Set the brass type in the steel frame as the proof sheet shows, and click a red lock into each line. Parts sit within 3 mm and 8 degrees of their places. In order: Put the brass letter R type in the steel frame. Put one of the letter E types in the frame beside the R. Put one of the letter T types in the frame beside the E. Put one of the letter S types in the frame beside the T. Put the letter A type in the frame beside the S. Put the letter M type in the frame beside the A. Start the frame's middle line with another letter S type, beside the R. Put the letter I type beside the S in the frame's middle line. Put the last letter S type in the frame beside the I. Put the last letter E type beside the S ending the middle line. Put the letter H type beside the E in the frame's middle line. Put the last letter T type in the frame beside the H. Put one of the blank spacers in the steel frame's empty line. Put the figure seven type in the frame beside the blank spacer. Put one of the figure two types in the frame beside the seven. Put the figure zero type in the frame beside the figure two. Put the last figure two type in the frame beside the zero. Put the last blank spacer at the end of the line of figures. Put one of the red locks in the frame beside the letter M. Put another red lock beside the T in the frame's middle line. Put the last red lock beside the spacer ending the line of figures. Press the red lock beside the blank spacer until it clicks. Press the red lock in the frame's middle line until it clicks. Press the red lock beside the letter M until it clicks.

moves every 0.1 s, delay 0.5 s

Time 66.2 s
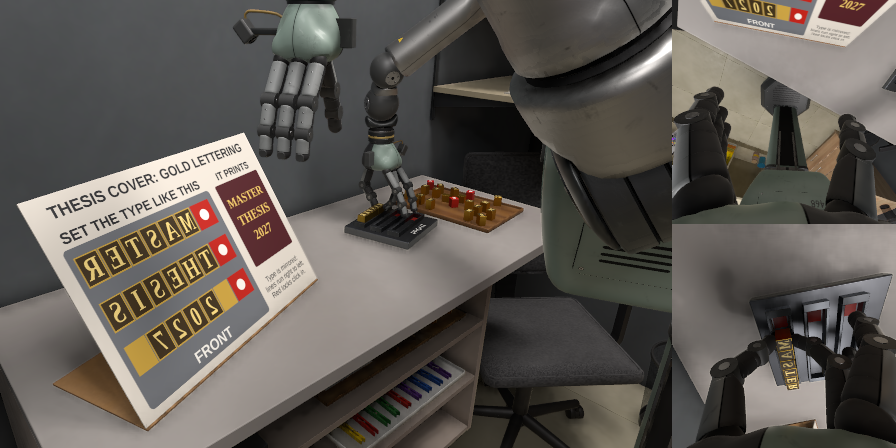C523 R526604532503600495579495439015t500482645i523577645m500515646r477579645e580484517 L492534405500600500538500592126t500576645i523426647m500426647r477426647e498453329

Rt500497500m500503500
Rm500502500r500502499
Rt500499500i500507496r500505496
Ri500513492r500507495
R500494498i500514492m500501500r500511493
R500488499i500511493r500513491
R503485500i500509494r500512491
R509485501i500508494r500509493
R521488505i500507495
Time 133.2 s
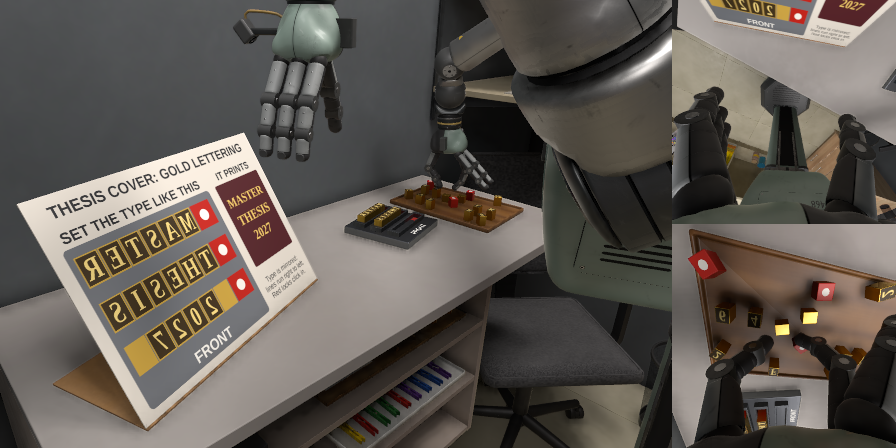C523 R572602565505600497589494455024t500478645i523603629m500520647r477601631e610487519 L492534405500600500538500592126t500576645i523426647m500426647r477426647e498453329

R501506499
R501510499
R500512499
R500510499
R501505499
R500501498
hold
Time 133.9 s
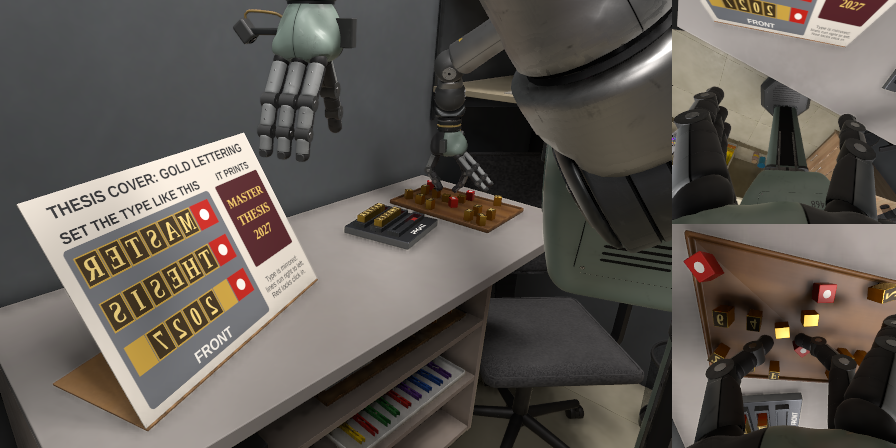C523 R572605565505600497589494454024t500478645i523603629m500520647r477601631e610489520 L492534405500600500538500592126t500576645i523426647m500426647r477426647e498453329

R501499498
R501499499
Rt500501500m500498500r500502498
Rt500504500m500495500
hold
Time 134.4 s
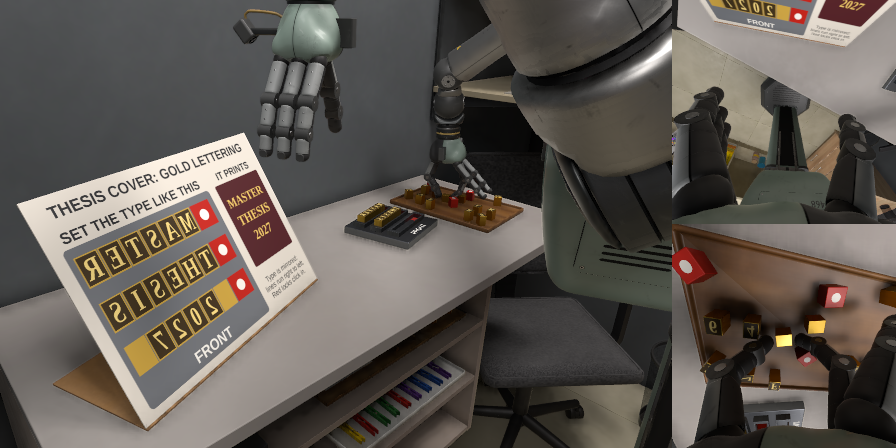C523 R571609565505600497589494454024t500478645i523603629m500520647r477601631e609491521 L492534405500600500538500592126t500576645i523426647m500426647r477426647e498453329

Rt500504500m500495500
Rt500504500m500495500
Rt500502499m500495498r500502498
Rt500508497i500497503m500487494r500499500
Rt500513495i500494505m500479490r500497503
R501497499t500514494i500494505m500479490r500495504
R501490499t500515494i500494505r500495504
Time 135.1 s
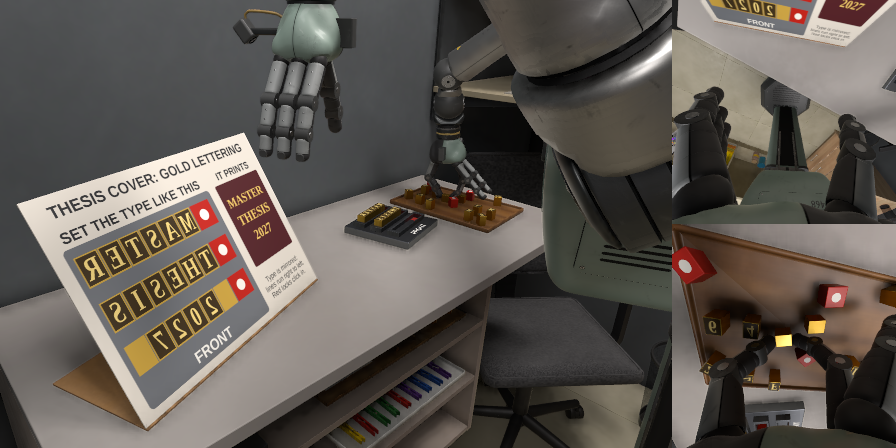C523 R571609565505600497589494454017t500482645i523603629m500516647r477600631e609491521 L492534405500600500538500592126t500576645i523426647m500426647r477426647e498453329

R500482498i500494505m500479491r500494504
R498475494i500494505
R494473488500501500500i500494504r500496503
R486477475i500496503r500495503
R477482462500502500500
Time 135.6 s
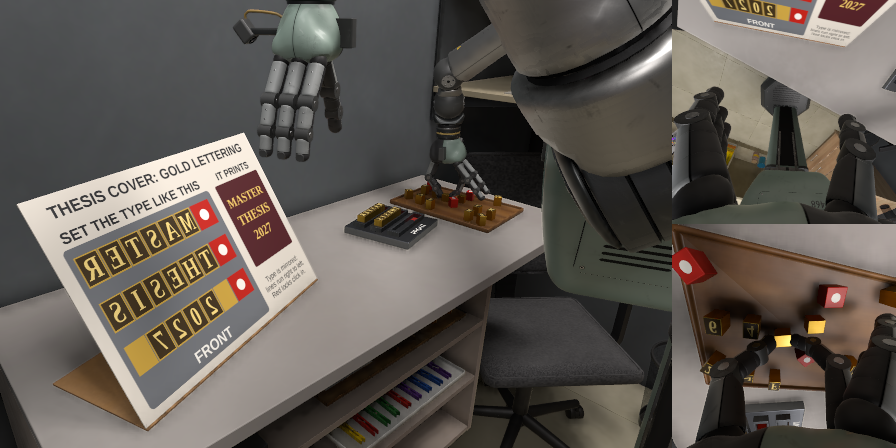C523 R571608565505600497589494454014t500483644i523597634m500514646r477594636e609491521 L492534405500600500538500592126t500576645i523426647m500426647r477426647e498453329

R472488453500502500500i500496502r500498501
R469494449500502500500i500499501r500498501
R468497447499502500500i500499500r500497501
R468499447499502501500i500498501
R468500447500502501500r500497502
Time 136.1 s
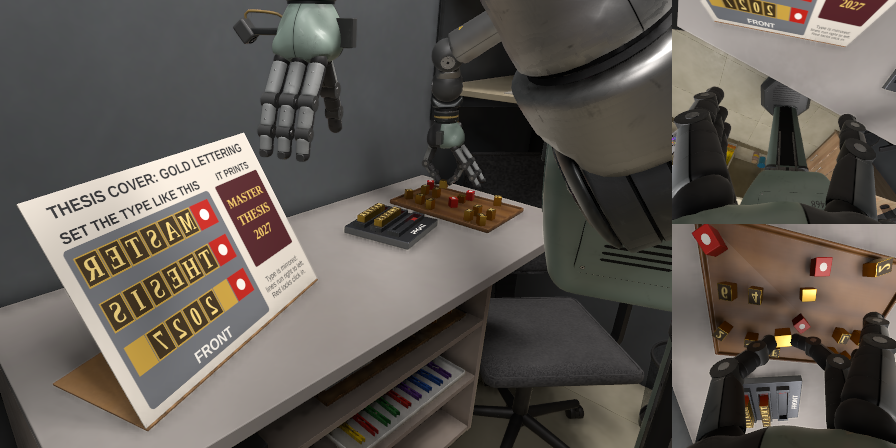C523 R565596555505600497588494453013t500483644i523590639m500514646r477586641e611482517 L492534405500600500538500592126t500576645i523426647m500426647r477426647e498453329

R469500448500502500500i500496502r500496502
R470501449499502500500
R471503452i500496502r500499500
R476503461499501501500i500496502r500499500
R483503471499501501500r500498501
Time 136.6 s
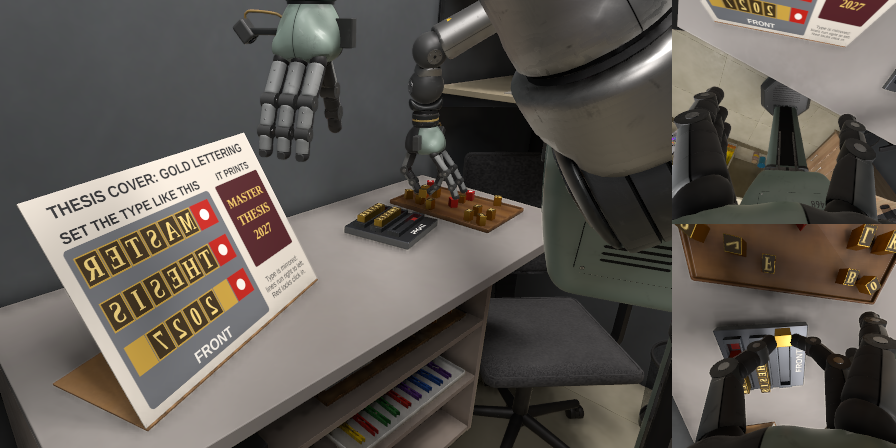C523 R547595527505600498586495449013t500483644i523586641m500514646r477583643e605481517 L492534405500600500538500592126t500576645i523426647m500426647r477426647e498453329

R491502483
R496501492
hold
hold
hold
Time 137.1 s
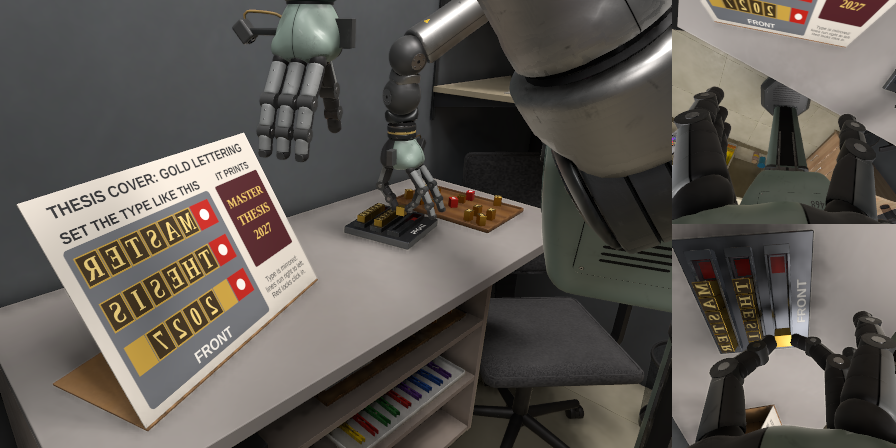C523 R533597505505600497585494447013t500483644i523581644m500514646r477579645e589479516 L492534405500600500538500592126t500576645i523426647m500426647r477426647e498453329

hold
hold
hold
hold
R501499500
hold
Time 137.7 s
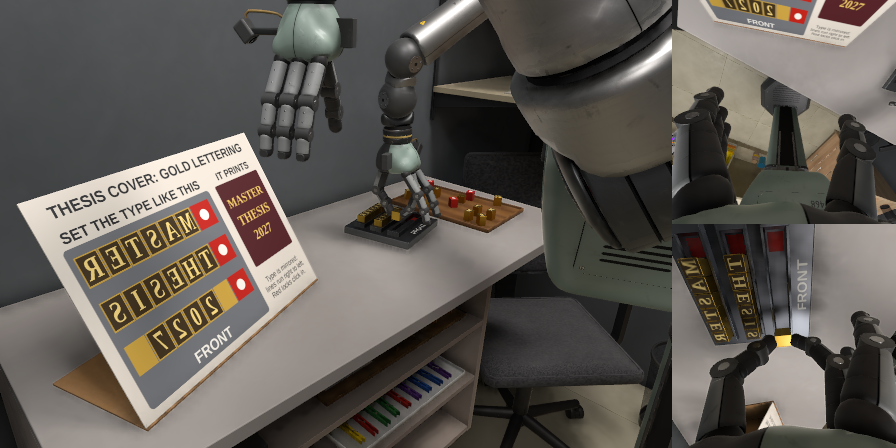C523 R532597503505600496585494447013t500483644i523580644m500514646r477578646e588479516 L492534405500600500538500592126t500576645i523426647m500426647r477426647e498453329

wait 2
R501500498501500500500
R502502498502500500500
R502504498503500500500
R501504498
R501504498
R501505498
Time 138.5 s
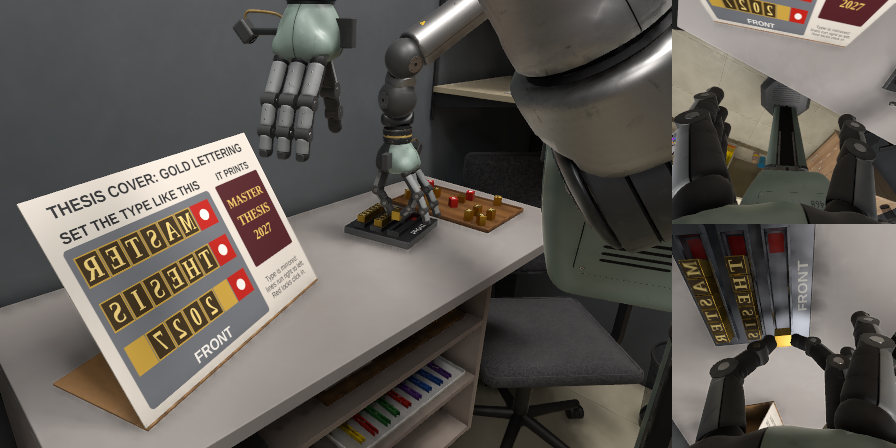C523 R532597504505600497585494447013t500483644i523580644m500514646r477578646e587479516 L492534405500600500538500592126t500576645i523426647m500426647r477426647e498453329

R501505499
R500504499
R500504498
R500504498
R500504498
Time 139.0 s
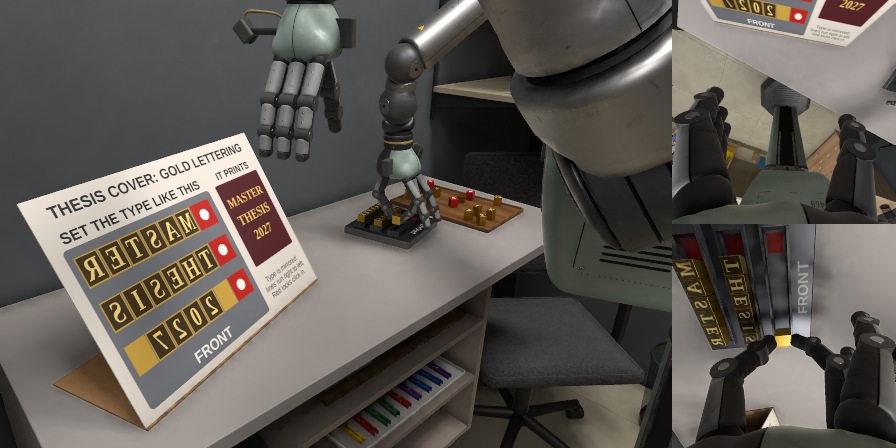C523 R533600503505600499585495447013t500483644i523580644m500514646r477578646e585480516 L492534405500600500538500592126t500576645i523426647m500426647r477426647e498453329

R500504498
R500503498
R500502498
hold
hold
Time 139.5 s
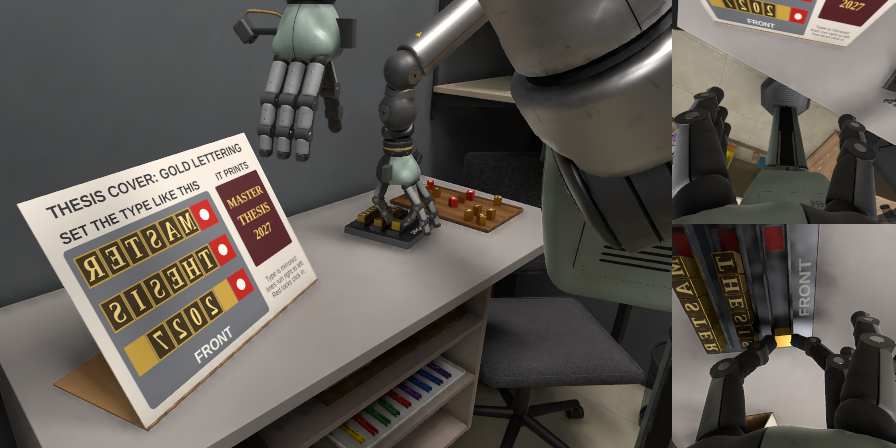C523 R532603503505600499585495447013t500483644i523580644m500514646r477578646e584482517 L492534405500600500538500592126t500576645i523426647m500426647r477426647e498453329

hold
R501500499t500508497i500499500m500488496
Rt500501500i500499500m500499500
Rt500499500i500501500m500501500
Ri500501500
Rt500500499m500501500
Rt500499500m500501500
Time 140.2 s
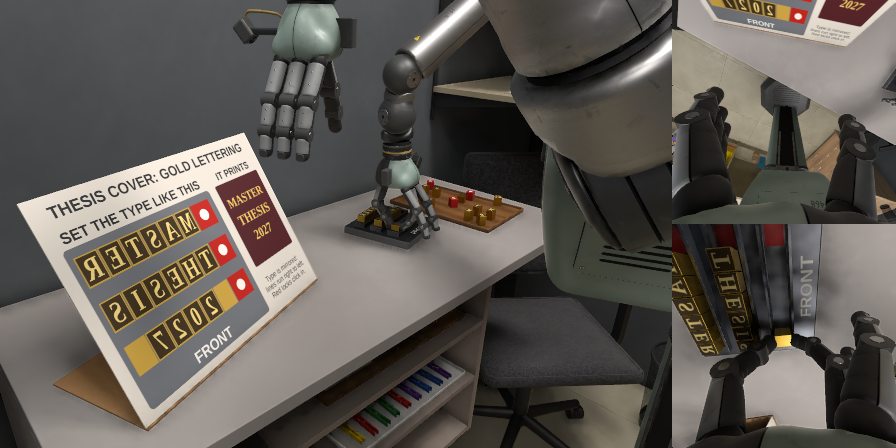C523 R532605503505600499585495447014t500483644i523580644m500514646r477578646e583482517 L492534405500600500538500592126t500576645i523426647m500426647r477426647e498453329

Rt500497500m500502500
hold
hold
Rt500498500
R500496499
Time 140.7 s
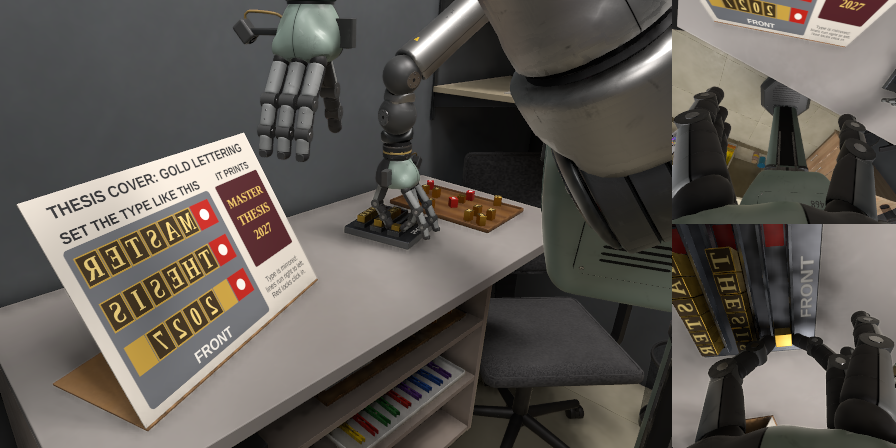C523 R532605503505600499585495447018t500481645i523581644m500517647r477578646e583483517 L492534405500600500538500592126t500576645i523426647m500426647r477426647e498453329

R500490499
R501486500500502500500
R502486501500505500500t500501500i500509495m500501500r500510495
R503488505500511500500t500501500i500515490r500514492
R505491512500521500500i500516489r500514492
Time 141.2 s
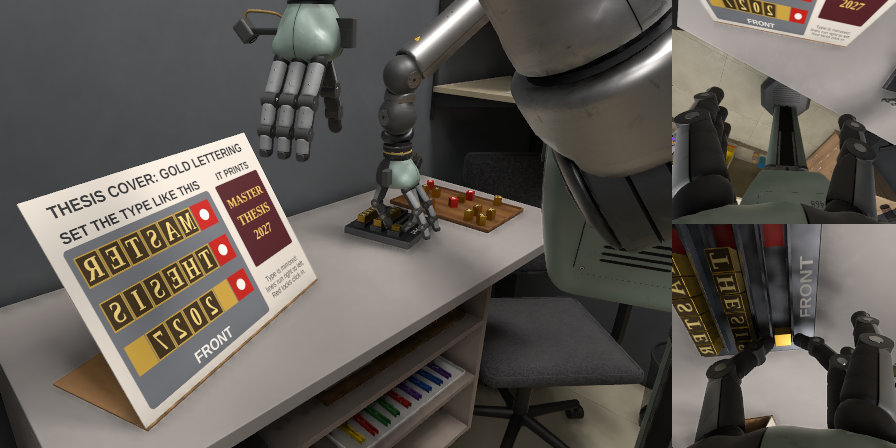C523 R532604503505600499585495447022t500479644i523581644m500518647r477578646e583482517 L492534405500600500538500592126t500576645i523426647m500426647r477426647e498453329

R508494518500530500500i500512492m500501500r500513491
R509497522500536500500i500509493r500512491
R510499523500538499500i500506495r500509492
R510499522500539500500r500506495
R509499522501539500500
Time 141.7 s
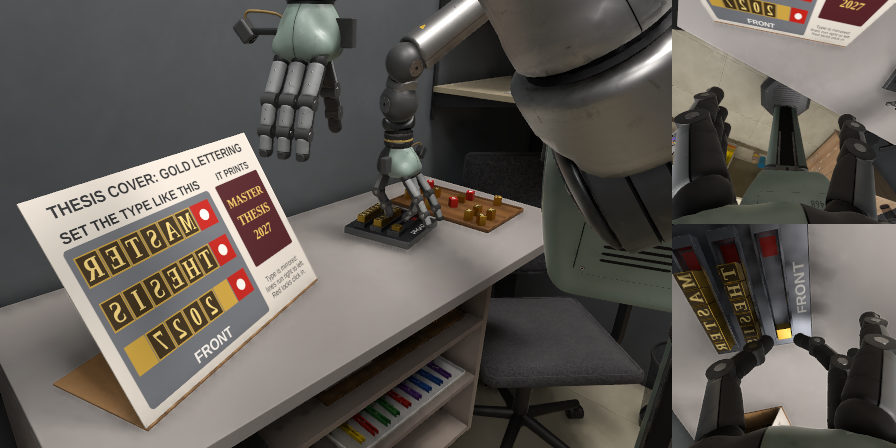C523 R533598506504600498574495433022t500479644i523592637m500519647r477589639e589481517 L492534405500600500538500592126t500576645i523426647m500426647r477426647e498453329

R510499522501539500500i500501499
R510499522500538500500
R509499523500538500500
R510499523501539500500
R510499522501539500500
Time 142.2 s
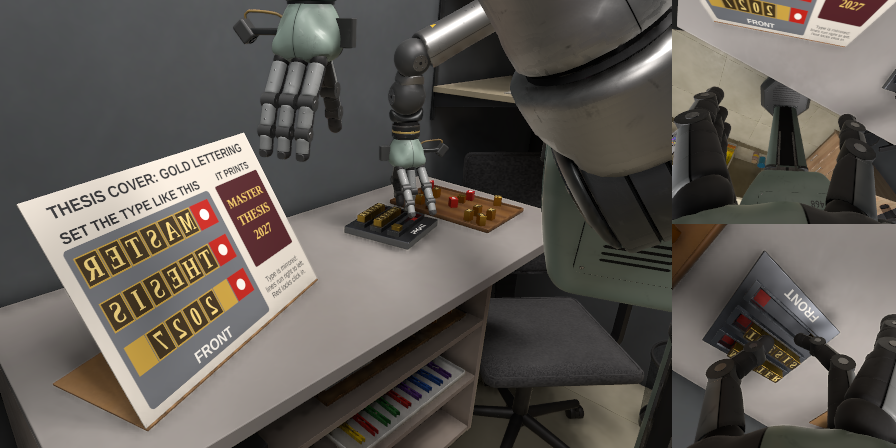C523 R538598518502600495512495401023t500479644i523602630m500520647r477602630e601488520 L492534405500600500538500592126t500576645i523426647m500426647r477426647e498453329

R510499521501539500500
R510498521501538500500
R510499522501539500500e510509500
R509499522500539500500e507502499
R509498521500538500500
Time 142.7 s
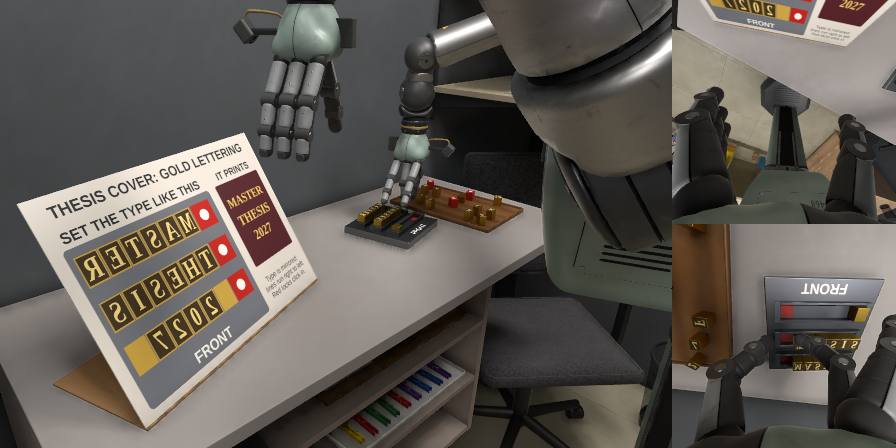C523 R543598531497600495442494419023t500479644i523602629m500520647r477602629e612496522 L492534405500600500538500592126t500576645i523426647m500426647r477426647e498453329

R510498521501538500500e504499499
R511500522501539500500e502498499
R510500522501539500500
R509502521501537500500
R509505520501536500500e496500501
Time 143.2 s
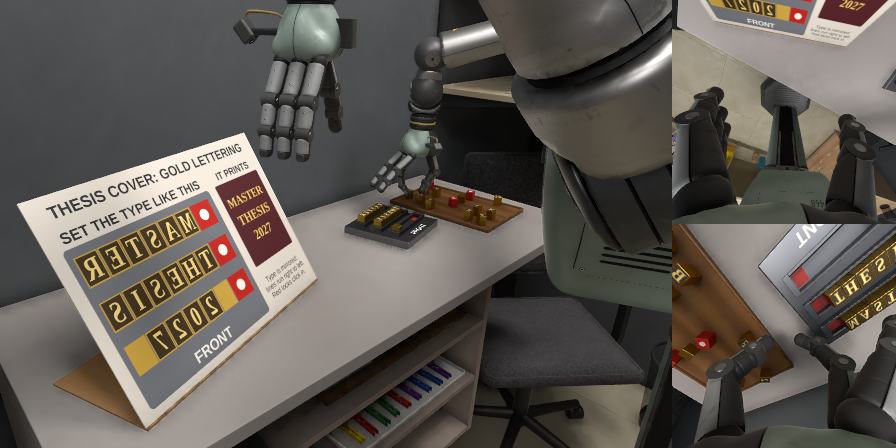C523 R547598544494600497403494478023t500479644i523602629m500520647r477602629e617502522 L492534405500600500538500592126t500576645i523426647m500426647r477426647e498453329

R508507518501532500500e494497501
R506507514501526500500
R504506508501517500500
R504503504501509500500
R502500500501503500500
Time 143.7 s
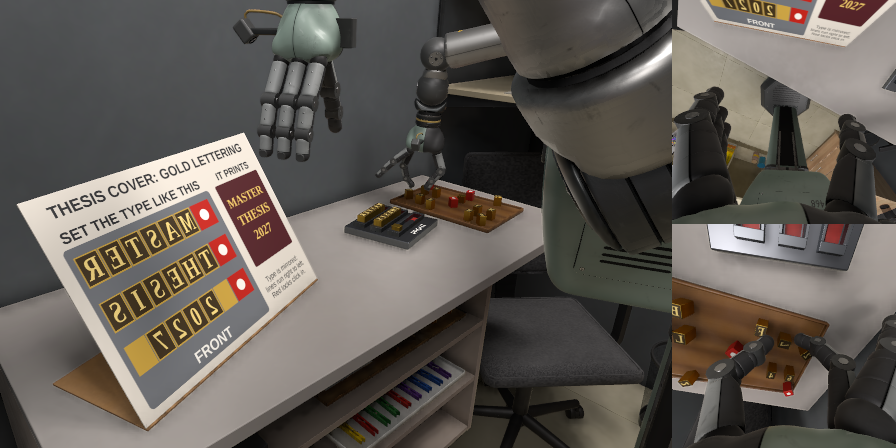C523 R552600556494600502412494547023t500479644i523602629m500520647r477602629e618503522 L492534405500600500538500592126t500576645i523426647m500426647r477426647e498454329

R501499498
R501499498
hold
hold
hold
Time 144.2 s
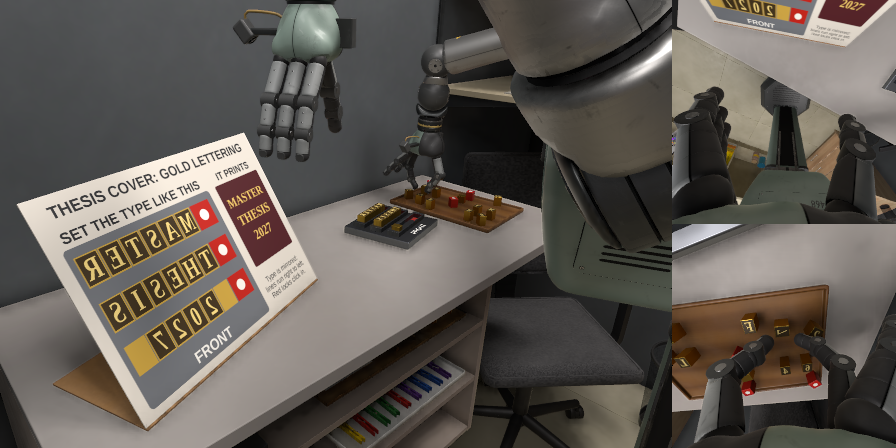C523 R554603561495600504429493571023t500479644i523602629m500520647r477602629e617504523 L492534405500600500538500592126t500576645i523426647m500426647r477426647e498453329

hold
hold
R501498498
hold
R502498498
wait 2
R501502498
R501505498
R502508498
R502509499
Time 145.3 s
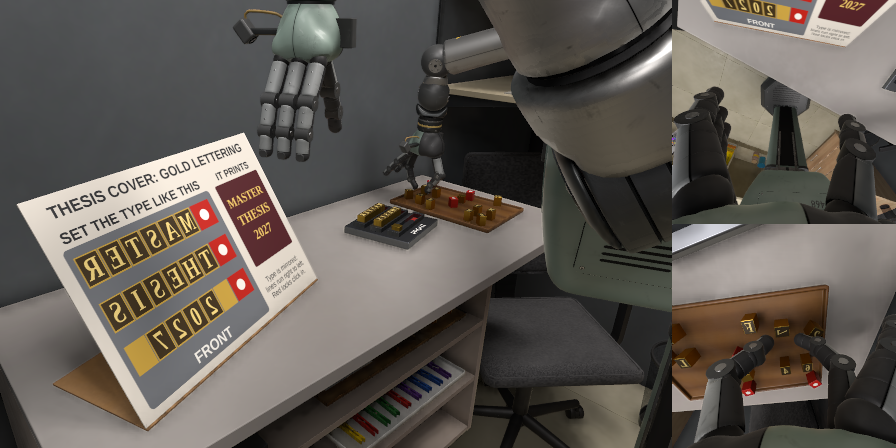C523 R554602561495600504429493570023t500479644i523602629m500520647r477602629e618504523 L492534405500600500538500592126t500576645i523426647m500426647r477426647e498453329

R501507499
R500504498
R501501498
hold
hold
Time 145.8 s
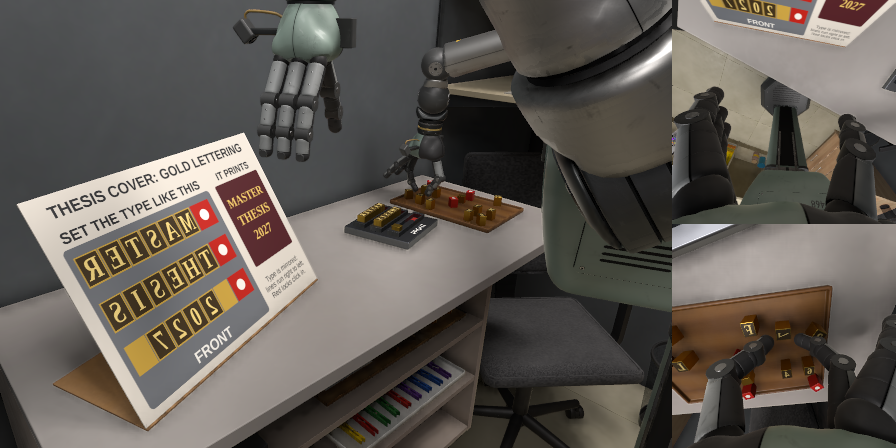C523 R554606561495600504429494570023t500479644i523602629m500520647r477602629e617506523 L492534405500600500538500592126t500576645i523426647m500426647r477426647e498453329

Rt500502501m500496500
Rt500504501m500495500
Rt500504500m500495500
Rt500505500m500494500
Rt500503499m500495498
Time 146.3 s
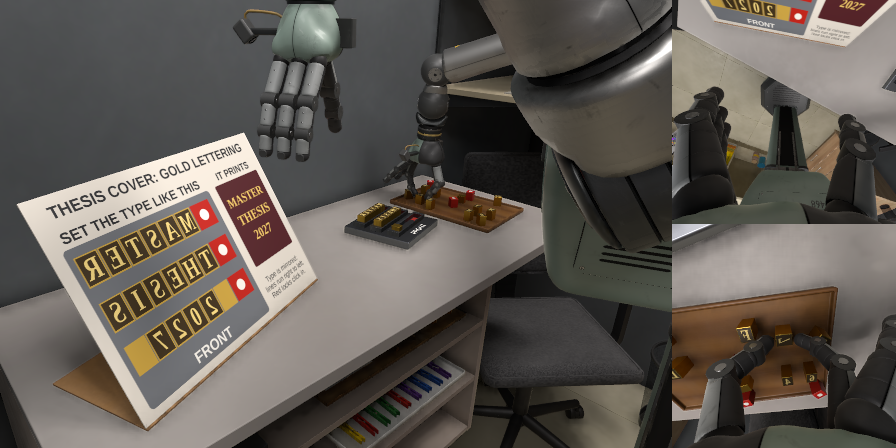C523 R554608561495600504429493570023t500479644i523602629m500520647r477602629e617506524 L492534405500600500538500592126t500576645i523426647m500426647r477426647e498453329

Rt500508497i500496503m500487495r500496503
Rt500514494i500494505m500480490r500494505
Rt500515493i500494505m500478489r500494505
R501494498t500515494i500494505m500478490r500494505
R501486498i500494505r500494505
R501479498500498500500i500493505m500478490r500493505
R500474496500495500500i500493504r500493504
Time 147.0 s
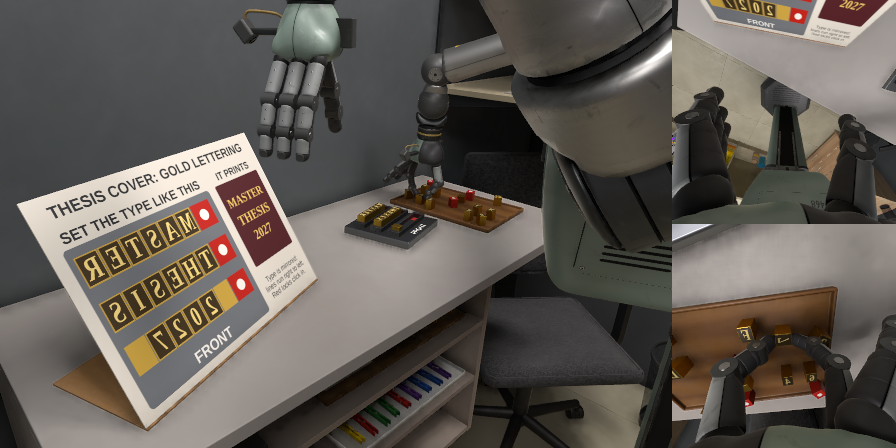C523 R554608561495600504429493570015t500482645i523600631m500515647r477600631e617507524 L492534405500600500538500592126t500576645i523426647m500426647r477426647e498453329

R499475491500488500500i500493504r500495503
R496479486500477500500i500493504r500494503
R495485481500469500500i500493504r500493504
R494491478500464500500i500493504e496486497
R493495477499462500500i500494503r500494503e494485497
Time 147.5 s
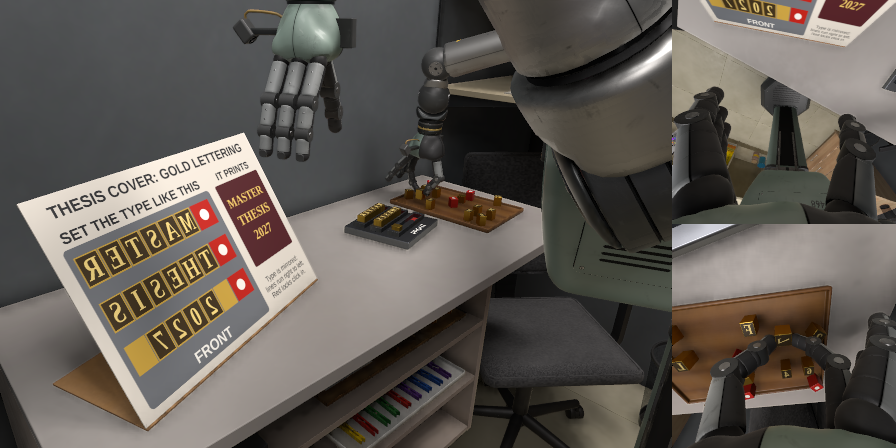C523 R554602561495600504428493569013t500483645i523591638m500514646r477591638e618504523 L492534405500600500538500592126t500576645i523426647m500426647r477426647e498453329

R493498477499461500500
R493499478500462500500
R494498478500462500500
R493498477500462500500
R493498476500461500500
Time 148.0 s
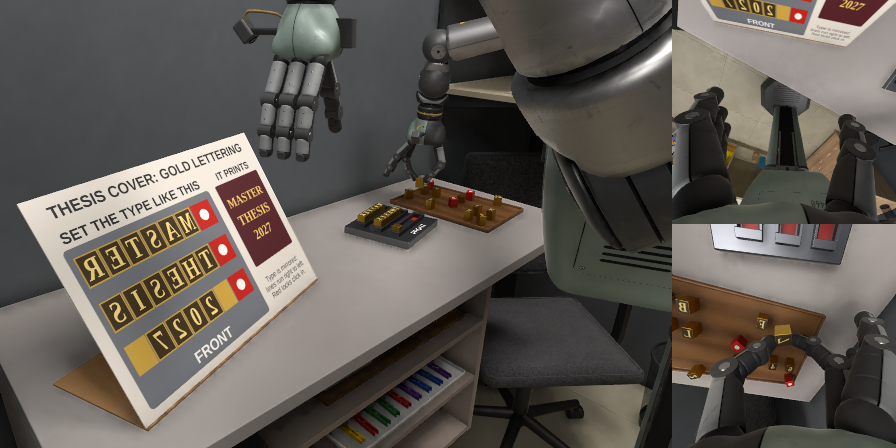C523 R551594552493600502403493524013t500483645i523581644m500514646r477582643e618496521 L492534405500600500538500592126t500576645i523426647m500426647r477426647e498453329

R493499477499461500500
R493498477499461500500
R492499477500462500500
R492499477500462500500
R493498477500461500500
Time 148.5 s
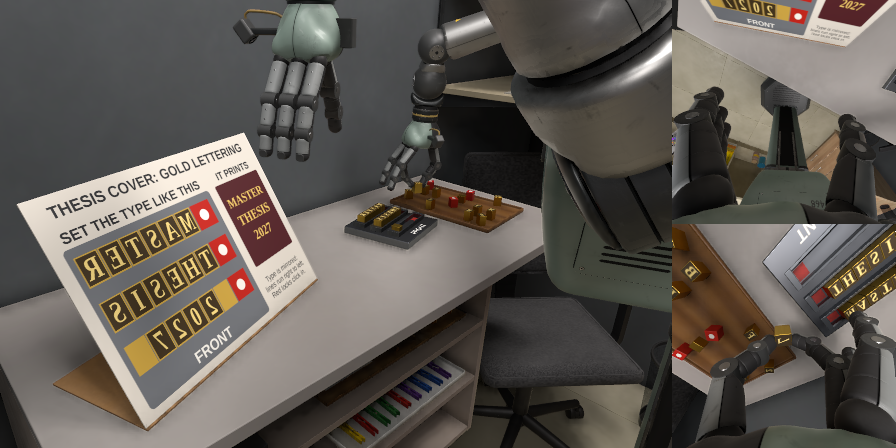C523 R547594540495600497412494453013t500483645i523578645m500514646r477579645e615490520 L492534405500600500538500592126t500576645i523426647m500426647r477426647e498453329

R493498477500462501500e482484494
R493498477499462501500e481485494
R493498477499462500500
R493499477500462500500
R492500477500461500500
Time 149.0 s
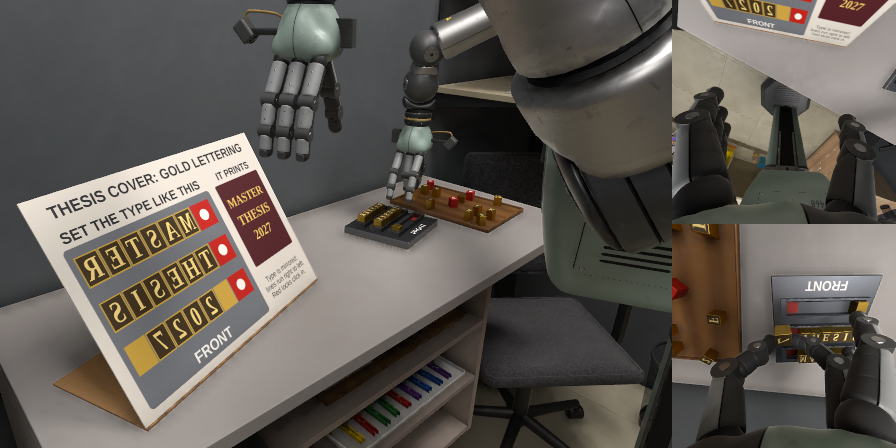C523 R543594528498600494466494406013t500483645i523578645m500514646r477579645e607483518 L492534405500600500538500592126t500576645i523426647m500426647r477426647e498453329

R493501477500462500500
R493502478499464501500
R494502481499468501500
R496503485500475500500
R498502489500484500500
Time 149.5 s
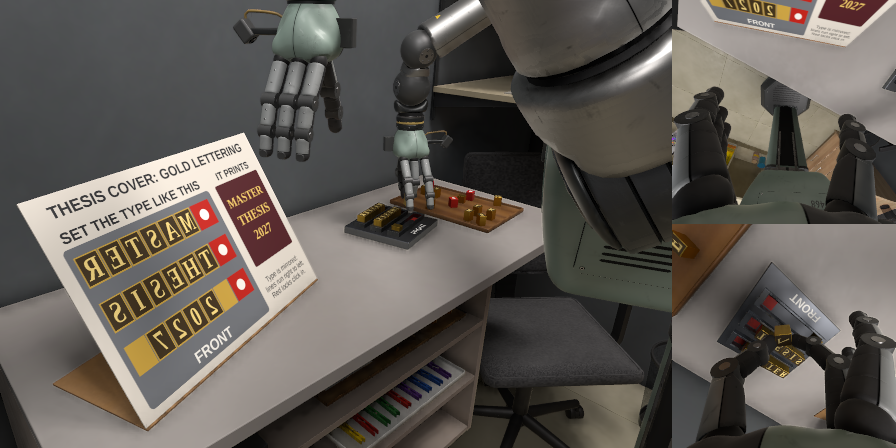C523 R538594516502600495537494407013t500483645i523578645m500514646r477579645e596476514 L492534405500600500538500592126t500576645i523426647m500426647r477426647e498453329

R499501494500492501500
hold
R501499499500500500500
hold
hold
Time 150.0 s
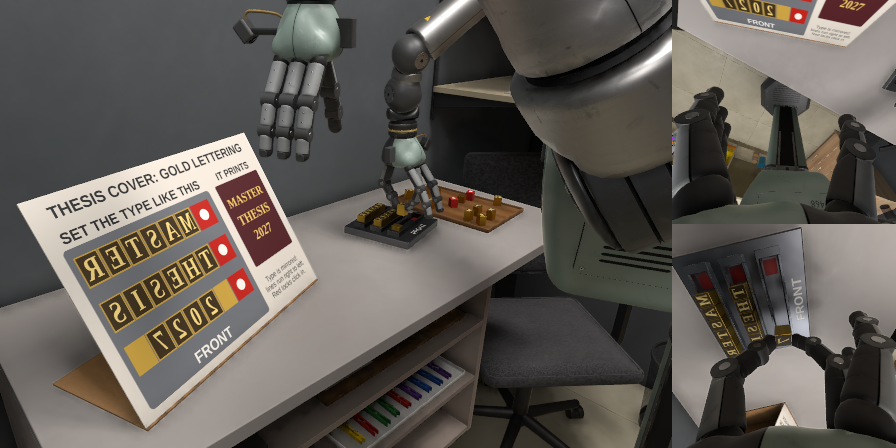C523 R535596507505600496582494443013t500483645i523578645m500514646r477579645e587473512 L492534405500600500538500592126t500576645i523426647m500426647r477426647e498453329

hold
hold
hold
hold
hold
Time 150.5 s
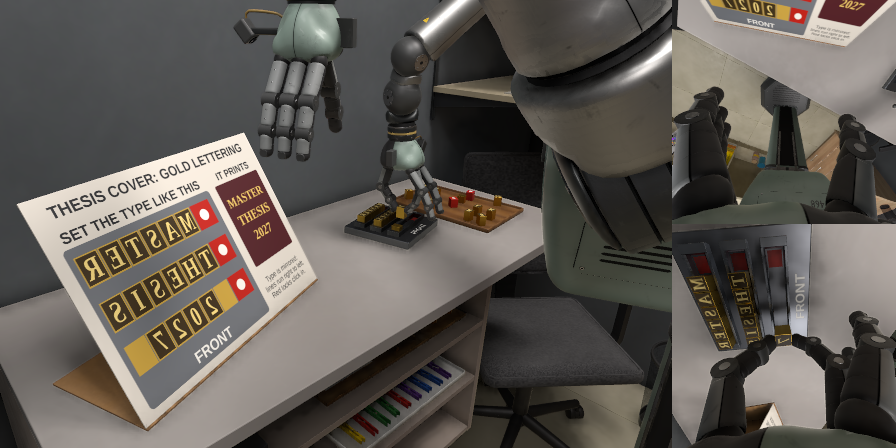C523 R535596506505600496584494447013t500483645i523578645m500514646r477579645e587473512 L492534405500600500538500592126t500576645i523426647m500426647r477426647e498453329

R500499499
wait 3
R501500499
R501502499501499500500
R500504498502499499500e494506503
R500505498e495510505
R500505498e498510506
R501504499
R500504499
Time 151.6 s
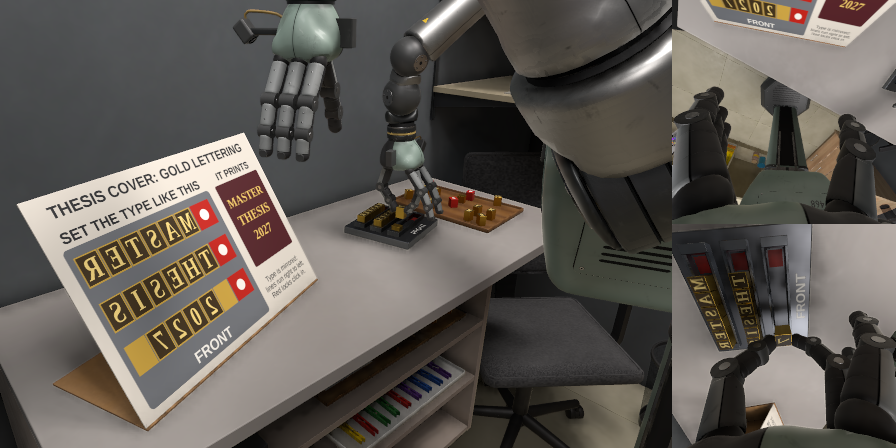C523 R535597506505600497584494447013t500483645i523578645m500514646r477579645e586473512 L492534405500600500538500592126t500576645i523426647m500426647r477426647e498453329

R500504498
R500504498
R501505498
R501504498
R500503498
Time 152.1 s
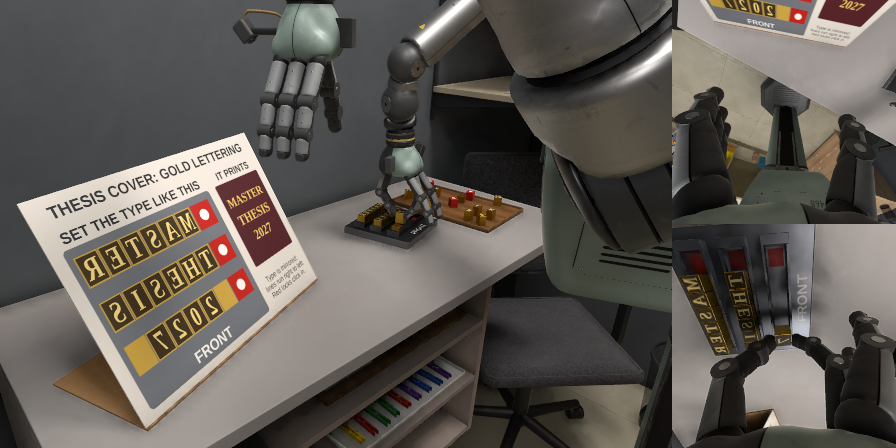C523 R534600506506600498585494447013t500483645i523578645m500514646r477579645e585477514 L492534405500600500538500592126t500576645i523426647m500426647r477426647e498453329

R500503498
R500503498
R500502498
hold
hold
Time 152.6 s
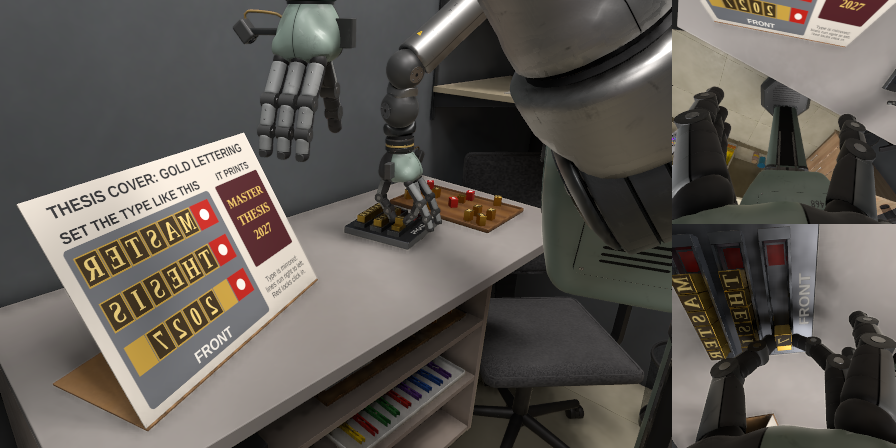C523 R534603506506600498585494447013t500483645i523578645m500514646r477579645e584478515 L492534405500600500538500592126t500576645i523426647m500426647r477426647e498453329

R501499499
hold
hold
Rt500510496m500484493r500499500
Rt500503499m500495498
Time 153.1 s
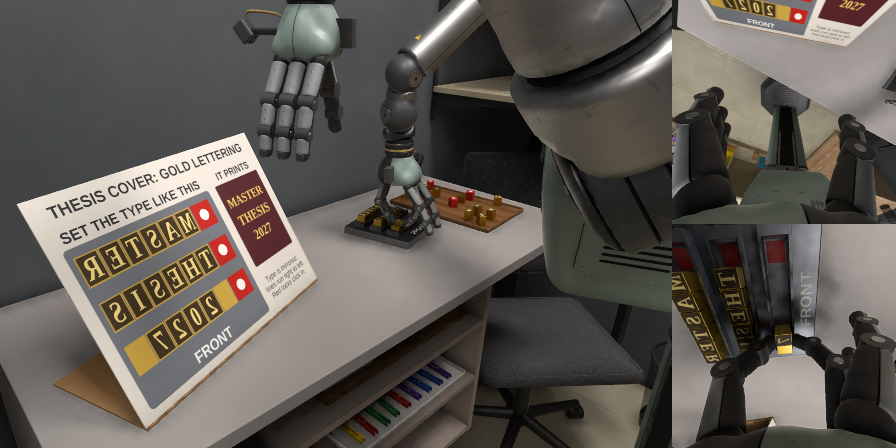C523 R534604506506600498585494447013t500483645i523578645m500514646r477579645e583479515 L492534405500600500538500592126t500576645i523426647m500426647r477426647e498453329

Rt500499500m500501500r500501500
Rr500501500
Rt500499500
Rt500499500m500500499
Rt500497500m500502500
hold
Rm500502500
Rm500501500
R500498498
R500493498
R501487499501501500500
R503485501501503500500i500511494m500501500r500510494
R508486504500508500500i500516491r500514492
R516490511500518500500i500516490r500517489
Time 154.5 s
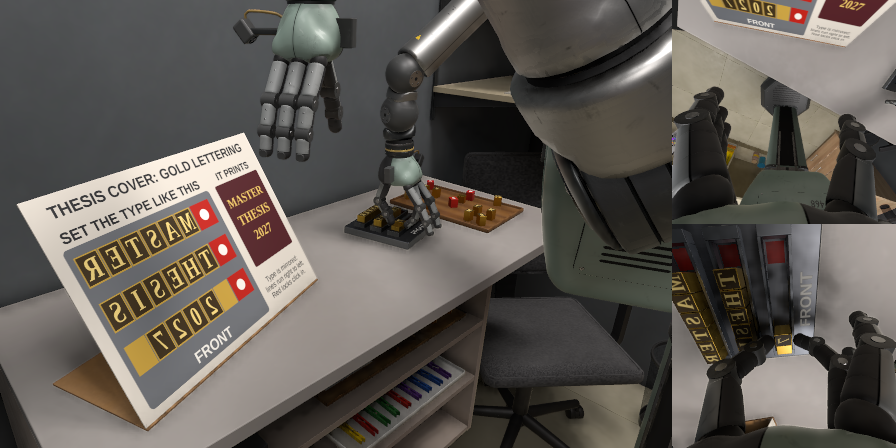C523 R534604506506600498585494447022t500479645i523578645m500519646r477579645e583479515 L492534405500600500538500592126t500576645i523426647m500426647r477426647e498453329

R523493517500527500500i500513491r500513491
R529496521500532500500i500510492r500510492
R531498523500535500500
R531499523500537500500r500504497
R531499522501536500500i500502498r500502498
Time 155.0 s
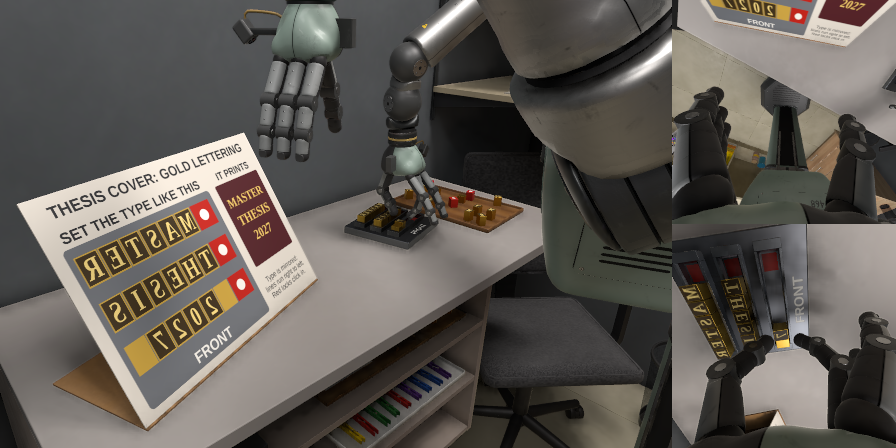C523 R537598508505600498576495436023t500479645i523592638m500519646r477592638e591477515 L492534405500600500538500592126t500576645i523426647m500426647r477426647e498453329

R531499522501536499500r500501499e531505496
R531499522500536499500e526499493
R531499522501536500500e524496491
R532499522501536500500
R532498523500536500500r500503498
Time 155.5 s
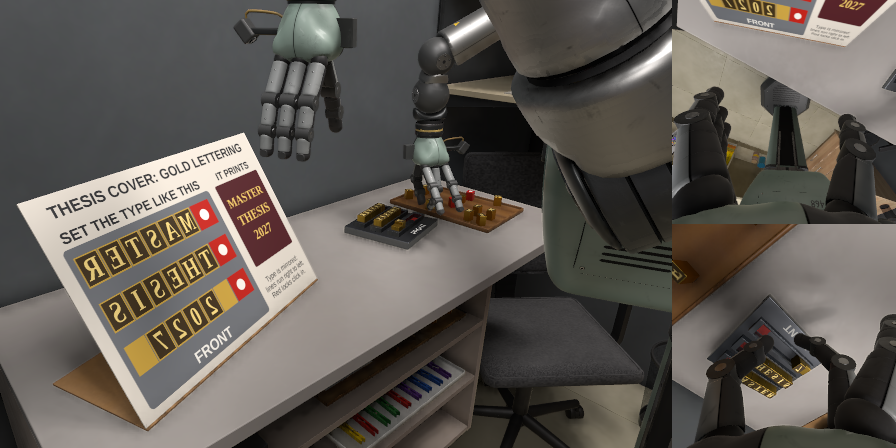C523 R553597520502600494521494402023t500479645i523602630m500519646r477603629e614485517 L492534405500600500538500592126t500576645i523426647m500426647r477426647e498453329

R532498523500536500500
R531499522501536500500r500504496
R531499522501537500500r500502498
R532498522501537500500
R531498522501536500500
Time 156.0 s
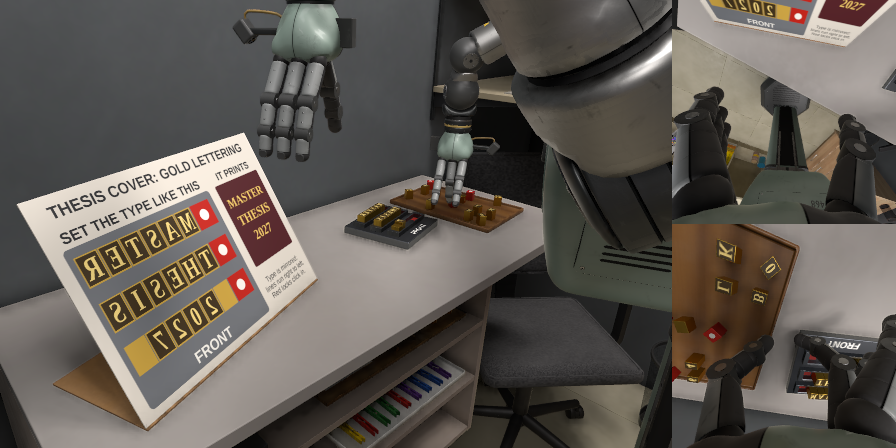C523 R570597533497600494454493411023t500479645i523602629m500519646r477599632e628482512 L492534405500600500538500592126t500576645i523426647m500426647r477426647e498453329

R531500522500536500500
R531502522500536500500
R530505521501535500500
R527507519501532499500
R522508515501525499500
